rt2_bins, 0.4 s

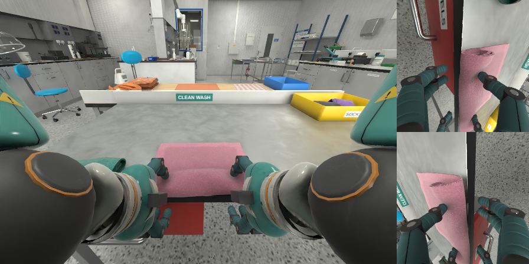R 388 -81 810, 64 10 -76, -77 0 -64, 57, tips 0 -38 146, 12 36 146, -12 36 147. L 383 74 808, 63 -10 -77, 78 0 63, 56, tips 0 37 145, 12 -36 146, -12 -36 147. Base. Head 0 30. Camera 198 0 1064, 87 0 -50, 0 -100 0

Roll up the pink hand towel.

0 127 128 127 128 127 128 162 128 134 129 128 122 128 128 121 128 126 128 128 128 128 128 161 128 123 128 128 134 128 128 134 128 128 128 128 128 128
